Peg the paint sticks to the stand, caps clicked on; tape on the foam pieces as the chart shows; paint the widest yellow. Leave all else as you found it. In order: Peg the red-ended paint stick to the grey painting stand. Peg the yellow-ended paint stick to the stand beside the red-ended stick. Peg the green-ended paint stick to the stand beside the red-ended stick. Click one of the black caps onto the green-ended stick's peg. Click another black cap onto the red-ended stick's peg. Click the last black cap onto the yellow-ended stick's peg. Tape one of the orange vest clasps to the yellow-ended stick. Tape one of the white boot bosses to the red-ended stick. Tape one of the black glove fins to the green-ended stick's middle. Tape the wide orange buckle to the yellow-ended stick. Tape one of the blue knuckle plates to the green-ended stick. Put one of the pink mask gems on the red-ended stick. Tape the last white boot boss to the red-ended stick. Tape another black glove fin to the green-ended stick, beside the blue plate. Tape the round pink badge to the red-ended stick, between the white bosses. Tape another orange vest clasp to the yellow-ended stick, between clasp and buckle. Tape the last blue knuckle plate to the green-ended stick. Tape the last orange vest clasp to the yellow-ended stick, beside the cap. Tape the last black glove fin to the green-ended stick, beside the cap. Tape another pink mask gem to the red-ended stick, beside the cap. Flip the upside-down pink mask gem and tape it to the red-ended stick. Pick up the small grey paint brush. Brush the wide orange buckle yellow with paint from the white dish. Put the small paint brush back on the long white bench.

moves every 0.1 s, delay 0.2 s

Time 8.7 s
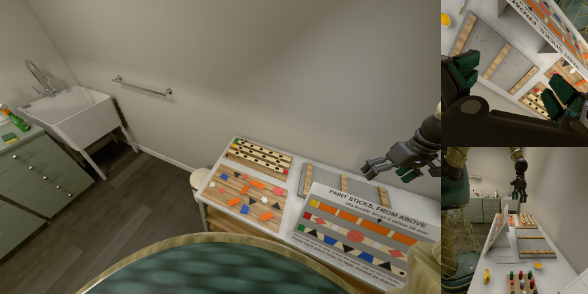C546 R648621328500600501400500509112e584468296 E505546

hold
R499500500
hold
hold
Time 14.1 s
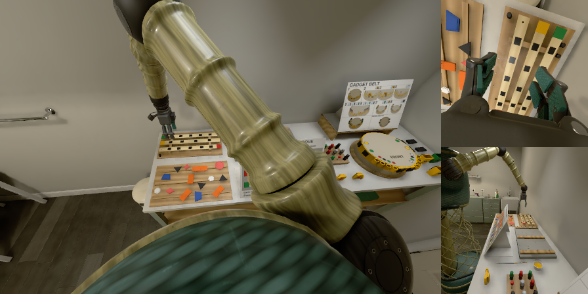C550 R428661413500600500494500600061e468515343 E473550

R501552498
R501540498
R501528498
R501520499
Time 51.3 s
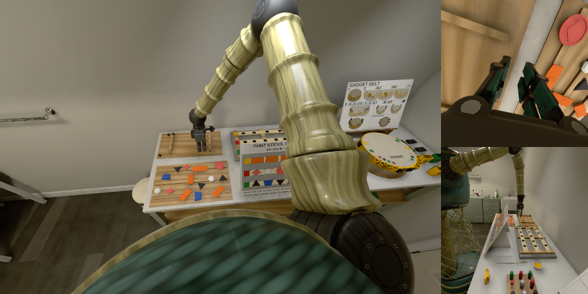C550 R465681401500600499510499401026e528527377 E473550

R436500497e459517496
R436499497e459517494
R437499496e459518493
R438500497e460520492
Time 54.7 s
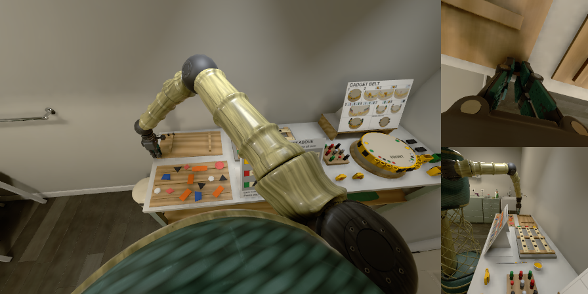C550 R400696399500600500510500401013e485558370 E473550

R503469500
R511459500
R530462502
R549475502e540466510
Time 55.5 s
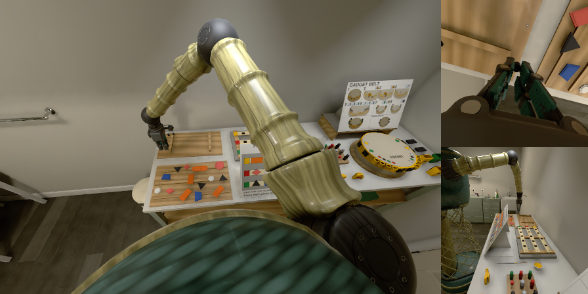C550 R422677400499600501510501401013e505534374 E473550

R565500502e544484506
R565500502
R564501502
R563501502
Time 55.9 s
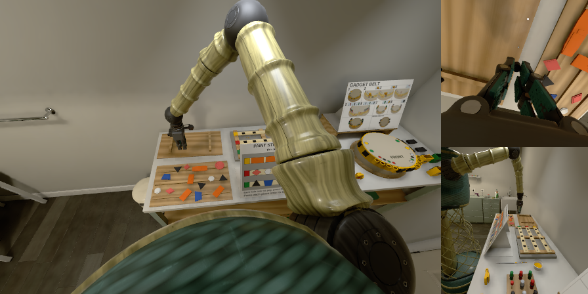C550 R450678401499600501510501401013e525526376 E473550

R563501502e546491501
R564501502
R564501502
R564500502
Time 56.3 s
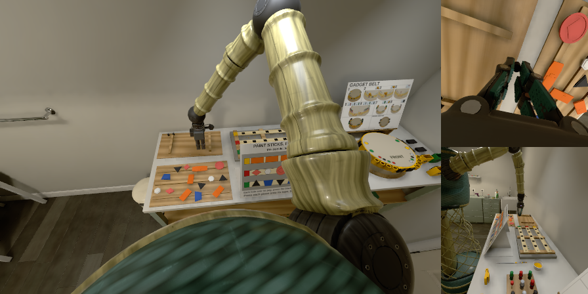C550 R478678402499600500510500401013e544522376 E473550

R563500502e550495495
R563500502e552498494
R564501502e550498491
R564501502e549499489
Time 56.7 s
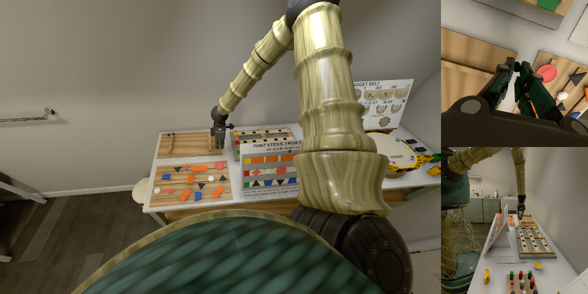C550 R505679403499600500510500401013e565519374 E473550

R564501502e551500487
R563500502e551501485
R563500502e551503482
R564501502e550504480
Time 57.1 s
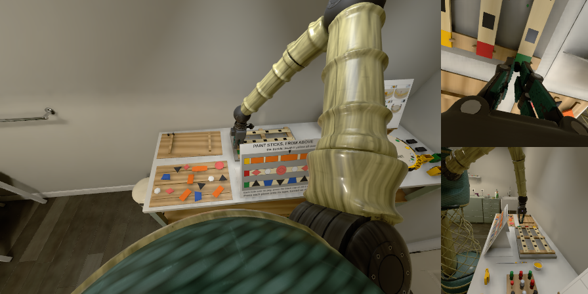C550 R530679404499600500510500401013e582519370 E473550

R563501502e550506478
R563500502e549507476
R563500502e546508475
R563500502e544508473
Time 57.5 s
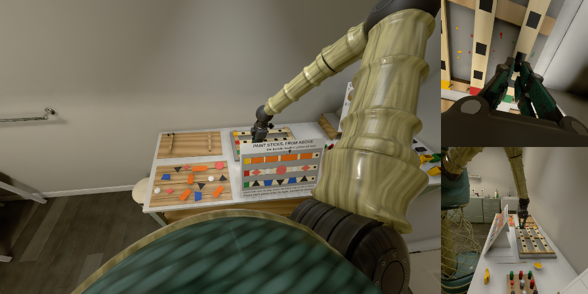C550 R561679405499600500510500400013e611522357 E473550

R563501502e541509472
R563501503e537510473
R560500503e532509475
R554499503e526507478
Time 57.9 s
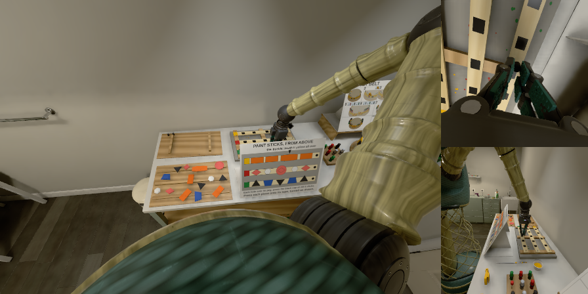C550 R588680406499600500510500400013e630527345 E473550

R541499502
R525499501
R512498500
hold
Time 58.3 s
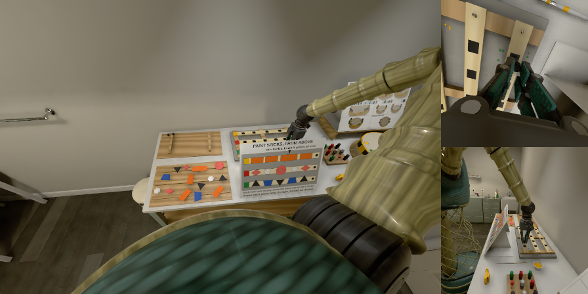C550 R607680407499600500510500400013e638529338 E473550

R497497499
hold
hold
hold
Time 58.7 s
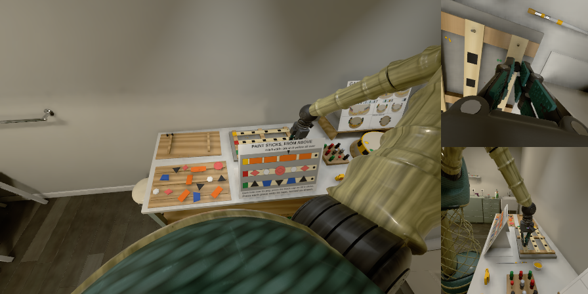C550 R608681405499600500510500400013e634527336 E473550

R496498498
R495498497
R494498497
hold
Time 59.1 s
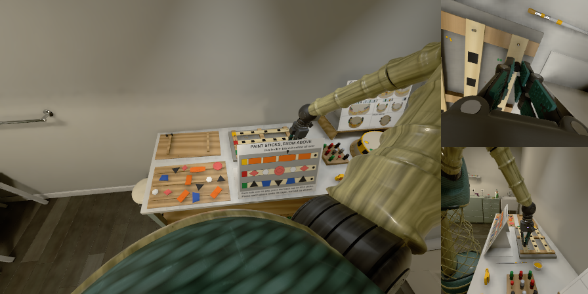C550 R606680404500600500510500400013e631525335 E473550

hold
hold
hold
R506502502
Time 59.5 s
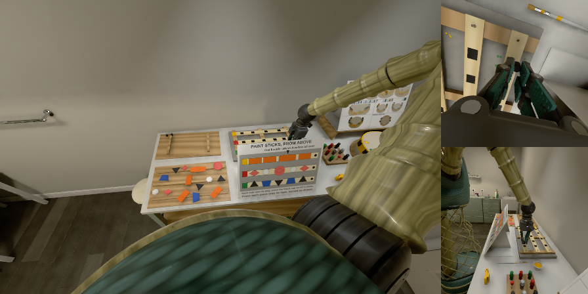C550 R606679404500600500510500400013e632525336 E473550

R514504504
R520506505e511516497
R522507506e504512502
R516509505e502510503
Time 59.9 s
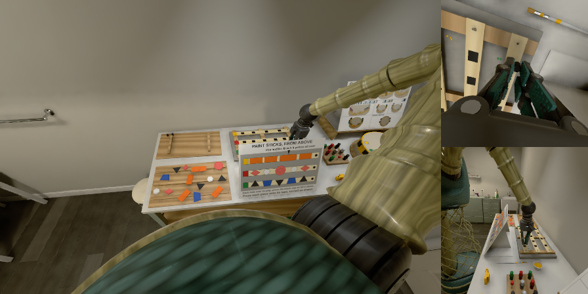C550 R612680406500600500510500400013e637528336 E473550

R508509503e502510503
hold
R501502500
hold
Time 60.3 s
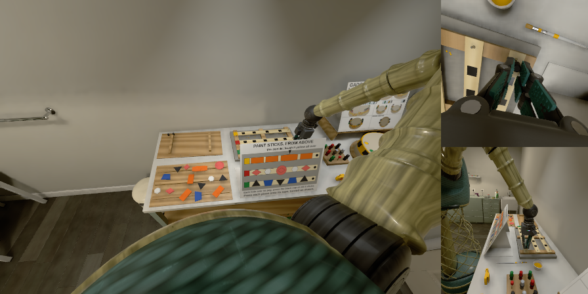C550 R619683409500600500510500400013e640531338 E473550

hold
hold
hold
R497500498
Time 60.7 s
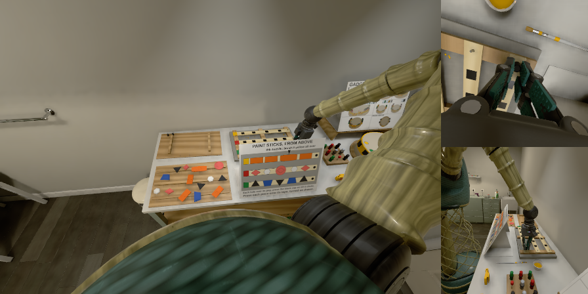C550 R617684408499600500510500400013e637530337 E473550

R496502498
R496504498
R497504498
R498505498
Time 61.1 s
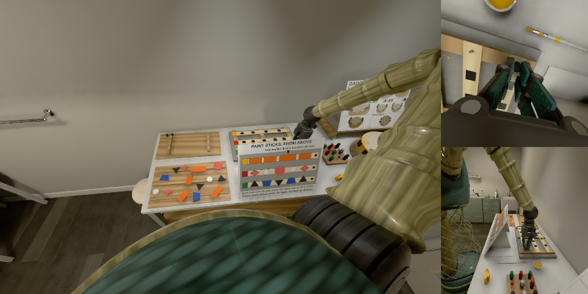C550 R615685407499600500510500400013e634530337 E473550

R498506498
R498507498
R498507498
R498507498
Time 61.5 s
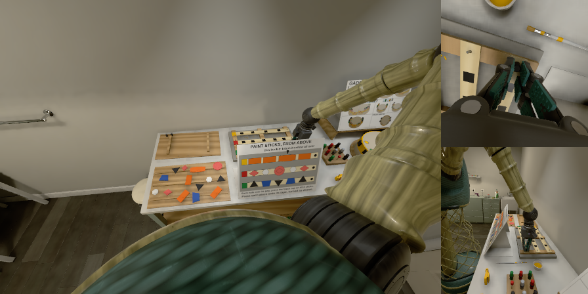C550 R614687407500600501510501400013e631530338 E473550

hold
R498507498499500501500
hold
hold
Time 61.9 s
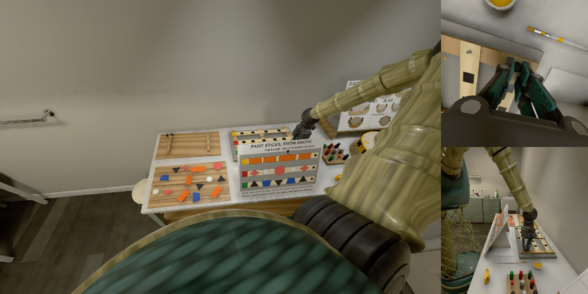C550 R615687408501600501510501401012e633531339 E473550

R498504498
R498502498
R498499498
R498497498
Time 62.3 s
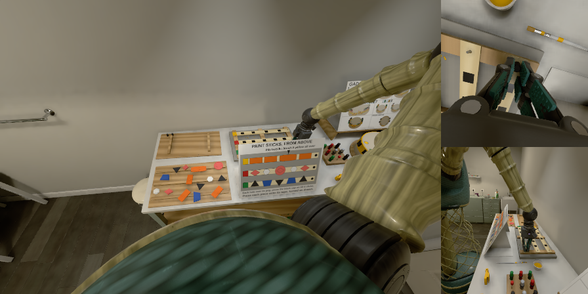C550 R617687408501600501510501401012e635532339 E473550

R498496498
hold
hold
R498496497500500499515
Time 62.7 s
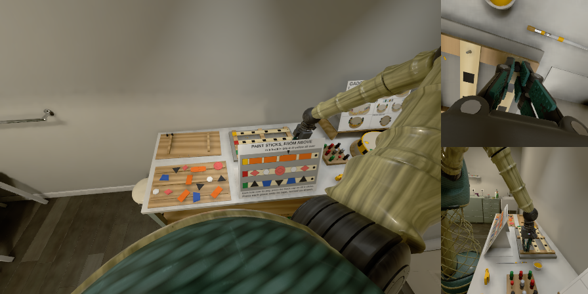C550 R615687407499600500510500400012e633531337 E473550

hold
hold
R496498499
R496495500
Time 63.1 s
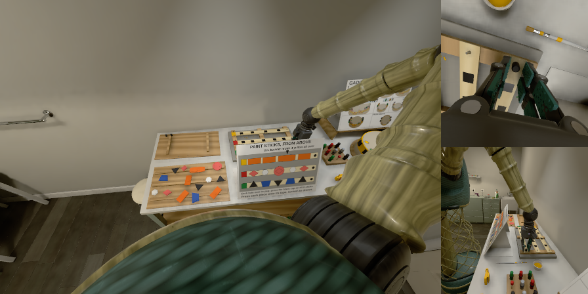C550 R613687406499600500510500400028e630529336 E473550

R496488500e513512492
R490481501500501500500e512508491
R478476502500503501500
R463480505500505501500
